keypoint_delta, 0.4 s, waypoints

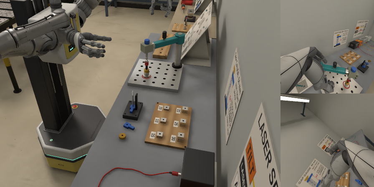R -139 433 919, 99 3 -11, -11 -8 -99, 104, tips 9 -10 133, 25 112 135, 7 113 135, -11 113 131. L 102 452 1312, -27 83 -48, -86 1 51, 44, tips 12 -9 131, 16 -91 133, 7 -47 80, -11 -43 71. Base. Camera 1621, 0 60 80, 100 0 0

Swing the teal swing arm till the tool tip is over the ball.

R500500500500500500500500500 L500499501502501499494502503t500499499i500500500m500500500r500499499 B500500500
